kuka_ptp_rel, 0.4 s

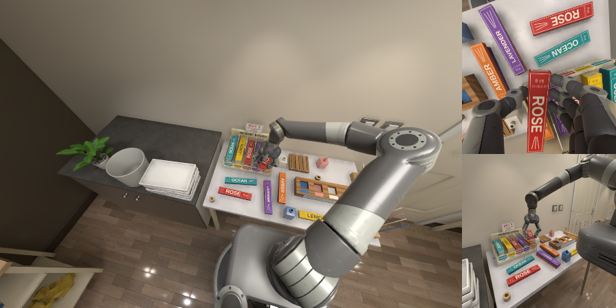R joints 41 62 67 110 -82 67 -33, 559 96 186, -3 9 -100, 35 93 7, 37, tips 0 -32 176, 30 29 178, 0 29 178, -30 29 178. Torso joints 889. Base. Camera 13 173 950, 59 14 -79, 22 -97 0

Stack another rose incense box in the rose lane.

PTP_REL {A1 -14.42, A2 4.35, A3 -2.28, A4 -15.70, A5 1.00, A6 6.60, A7 -19.80}
GRIP(22.4)
